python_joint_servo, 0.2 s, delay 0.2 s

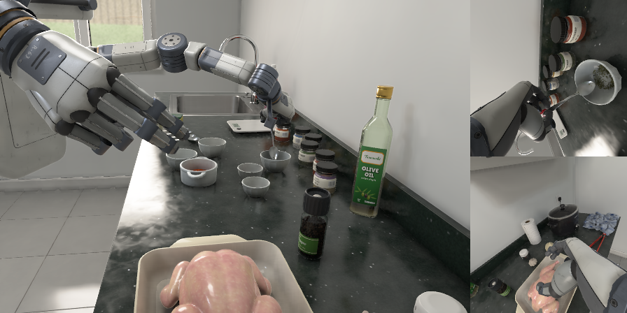R joints 110 73 -87 100 73 -58 92, 557 -291 285, 50 56 -66, 74 -68 -1, 59, tips 14 10 124, 24 83 126, 7 83 125, -10 40 66, -21 39 59. L joints 102 23 -126 44 -114 88 -146, 561 393 123, -49 61 -63, -83 -54 12, 0, tips 18 -38 107, 19 -56 107, 7 -44 67, -10 -41 59, -21 -41 53. Torso joints 568. Camera 731 -617 388, -25 91 -35, 96 27 3
right.servo_j([1.914, 1.269, -1.522, 1.746, 1.280, -1.016, 1.610])
right.gripper.move(0.059)
right.move_thumb(0.014, 0.010, 0.124)
right.move_index(0.024, 0.083, 0.126)
right.move_middle(0.007, 0.083, 0.125)
right.move_ring(-0.010, 0.040, 0.066)
right.move_little(-0.021, 0.039, 0.059)
left.servo_j([1.777, 0.396, -2.200, 0.770, -1.986, 1.534, -2.542])
left.gripper.move(0.000)
left.move_thumb(0.018, -0.038, 0.107)
left.move_index(0.019, -0.056, 0.107)
left.move_middle(0.007, -0.044, 0.067)
left.move_ring(-0.010, -0.041, 0.059)
left.move_little(-0.021, -0.041, 0.053)
torso.move(0.568)

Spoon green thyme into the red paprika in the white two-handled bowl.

right.servo_j([1.913, 1.269, -1.522, 1.746, 1.280, -1.015, 1.610])
right.gripper.move(0.058)
right.move_thumb(0.015, 0.010, 0.124)
right.move_middle(0.007, 0.084, 0.125)
right.move_ring(-0.010, 0.041, 0.066)
left.servo_j([1.741, 0.400, -2.218, 0.789, -2.046, 1.555, -2.528])
left.move_thumb(0.018, -0.042, 0.105)
left.move_index(0.020, -0.053, 0.105)
left.move_middle(0.007, -0.044, 0.066)
